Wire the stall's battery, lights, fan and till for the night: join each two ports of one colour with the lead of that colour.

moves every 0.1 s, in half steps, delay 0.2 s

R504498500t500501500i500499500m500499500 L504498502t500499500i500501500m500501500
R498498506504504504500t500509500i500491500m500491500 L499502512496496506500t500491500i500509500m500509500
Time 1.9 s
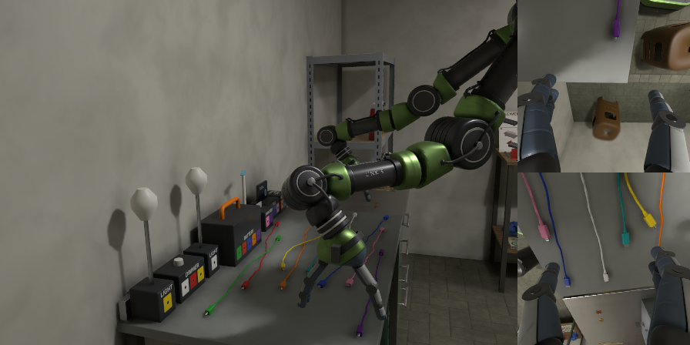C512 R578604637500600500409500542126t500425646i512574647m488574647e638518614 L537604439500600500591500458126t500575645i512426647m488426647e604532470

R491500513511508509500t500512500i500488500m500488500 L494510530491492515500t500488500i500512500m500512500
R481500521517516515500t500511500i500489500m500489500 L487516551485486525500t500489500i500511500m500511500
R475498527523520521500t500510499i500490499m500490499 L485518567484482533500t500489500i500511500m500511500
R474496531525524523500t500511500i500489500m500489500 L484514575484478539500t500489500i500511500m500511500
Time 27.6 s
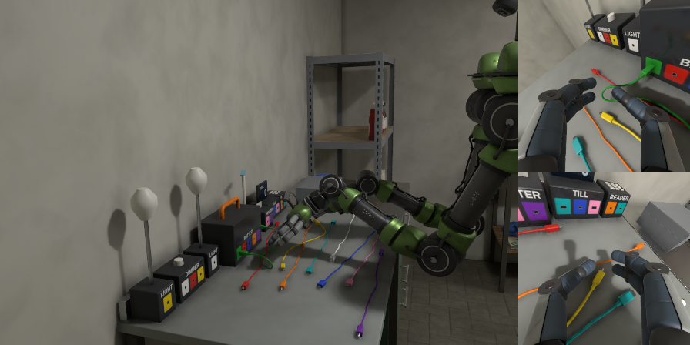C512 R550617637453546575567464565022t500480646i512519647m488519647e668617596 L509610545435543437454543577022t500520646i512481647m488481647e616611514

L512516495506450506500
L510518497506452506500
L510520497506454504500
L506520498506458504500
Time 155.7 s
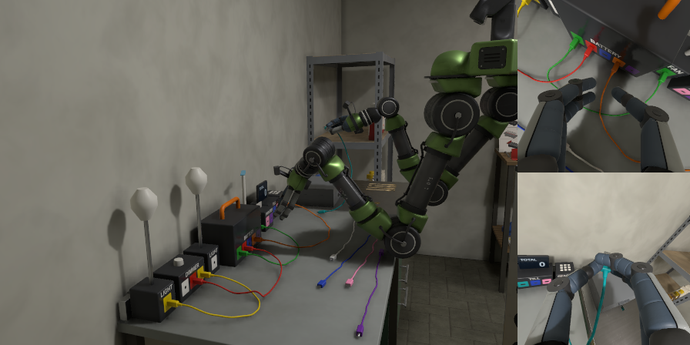C512 R570545672436522573561457566000t500491645i512497642m488515647e655600636 L513598575449586496492500600022t500520646i512481647m488481647e601613552

R588596495491516490500t500522488
R584602502491514490500t500516492i500497498m500475488
R577606508491514490500t500512495i500499500m500478490
R569608512491514490500
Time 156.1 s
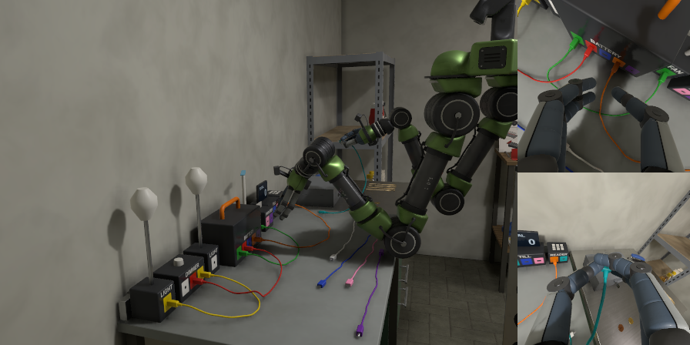C512 R583559670443529577564457563000t500492644i512496641m488516647e668608632 L513598575450586496492500600022t500520646i512481647m488481647e601613552

R559608517491516488500
R549606521491516488500
R539604524491516488500
R533600526491514490500
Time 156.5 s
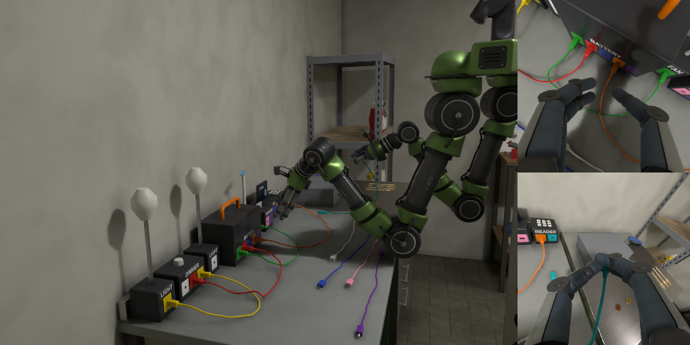C512 R594576673451535580567456560000t500491645i512497642m488515647e685615630 L513598575449586496492500600022t500520646i512481647m488481647e601613552

R525588525492512492500
R519572521494510494500
R513548513496508496500
hold
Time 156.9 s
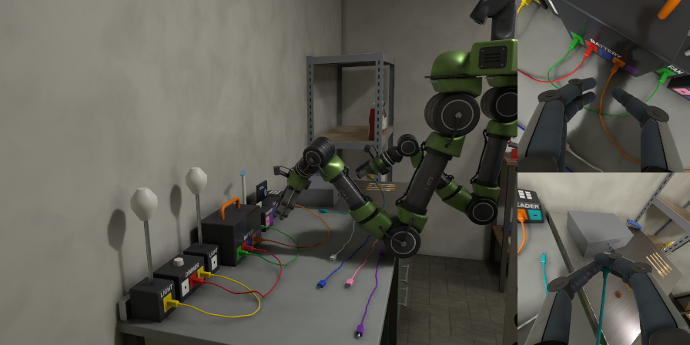C512 R598591677459541582569455557000t500491645i512497642m488515647e696617629 L513598575449586496492500600022t500520646i512481647m488481647e601613552

R504508502498502498500
hold
hold
hold
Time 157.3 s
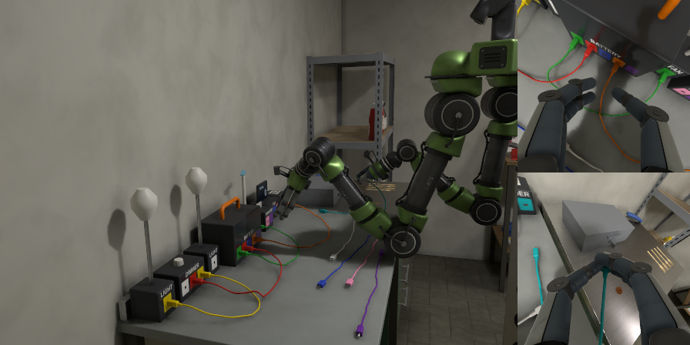C512 R599596678462543582570455556000t500491645i512497642m488515647e699618628 L513598575449586496492500600022t500520646i512481647m488481647e601613552

L515498527500508494500t500501500
L531500556497516488500
L547502590497524484500
R504500502 L556504609495526484500
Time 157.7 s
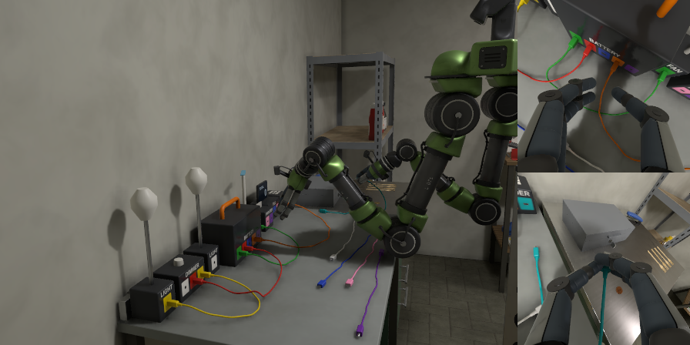C512 R599596678462543582569455556000t500491645i512497642m488515647e699618628 L514598576451587497493500600022t500520646i512481647m488481647e601613552

L562506619495524484500
L564508623495524484500
L566510623497522486500
L566512623497520486500
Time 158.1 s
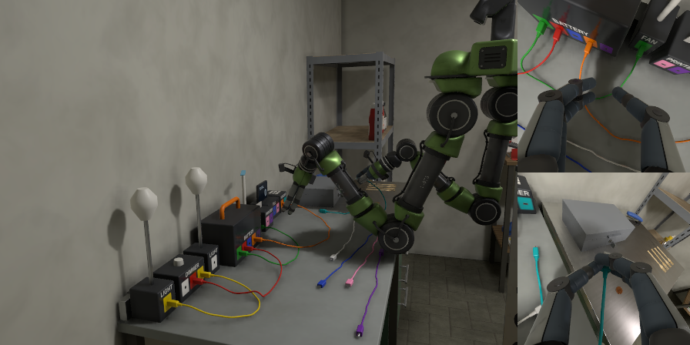C512 R599596678462544582569455556000t500491645i512497642m488515647e699618628 L522599593458591500506503600023t500521646i512481647m488481647e599612557

L566514623497520486500
L564516623497518486500
L564518623497518486500
L564518623499518488500
